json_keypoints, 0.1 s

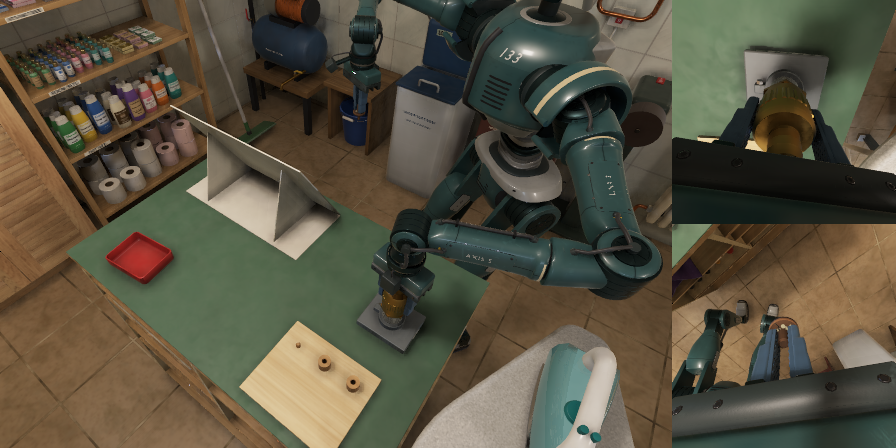R 372 -176 200, 0 -1 -100, 35 -94 1, 11. L 422 383 103, 0 0 -100, -56 83 0, 56. Base. Camera 628 775 805, -13 -65 -75, -98 19 1
{"right": {"points": [371.5, -175.0, 320.5, 366.1, -161.1, 200.4, 377.0, -190.3, 200.6]}, "left": {"points": [421.5, 382.2, 222.7, 400.8, 414.0, 102.7, 443.2, 351.2, 102.6]}, "base": [0.0, 0.0, 0.000]}

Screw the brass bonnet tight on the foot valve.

{"right": {"points": [371.5, -175.3, 320.4, 366.5, -162.4, 200.3, 376.6, -189.5, 200.5]}, "left": {"points": [422.2, 381.0, 222.7, 418.7, 414.1, 102.8, 425.0, 349.0, 102.5]}}
